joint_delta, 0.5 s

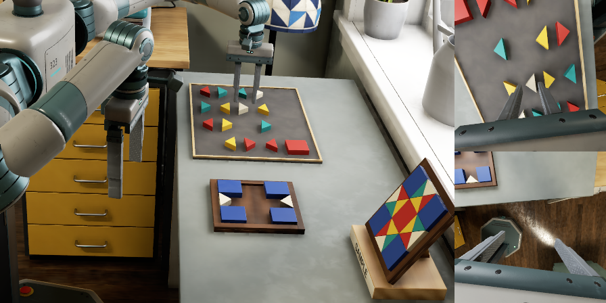R joints 108 69 -72 132 -61 110 -111, 380 -351 228, 0 0 -100, 0 -100 0, 128. L joints 95 72 -93 112 92 -91 -43, 515 444 49, 0 0 -100, -99 -13 0, 41. Torso joints 637. Camera 706 -1547 967, -10 87 -48, 98 16 8

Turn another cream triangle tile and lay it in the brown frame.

L497498499502498503503500
